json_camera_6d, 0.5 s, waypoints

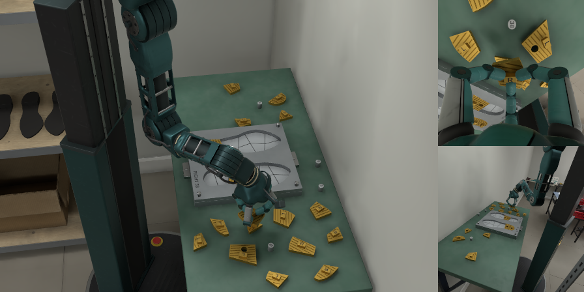R 87 190 1607, -1 72 69, -96 19 -20, 16, tips 0 -20 136, 15 9 136, -10 6 136. Base. Camera 1339, 0 -71 -70
{"arm": {"position": [0.087, 0.190, 1.607], "rotation": [0.275, 0.666, -0.693, -0.961, 0.185, -0.203], "gripper": 0.016, "thumb": [0.000, -0.020, 0.136], "index": [0.015, 0.009, 0.136], "middle": [-0.010, 0.006, 0.136]}, "base": [0.000, 0.000, 0.000]}

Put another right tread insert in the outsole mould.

{"arm": {"position": [0.134, 0.097, 1.708], "rotation": [0.844, 0.377, -0.381, -0.536, 0.594, -0.600], "gripper": 0.001, "thumb": [0.000, -0.001, 0.123], "index": [-0.009, -0.005, 0.113], "middle": [0.012, -0.007, 0.113]}, "base": [0.000, 0.000, 0.000]}
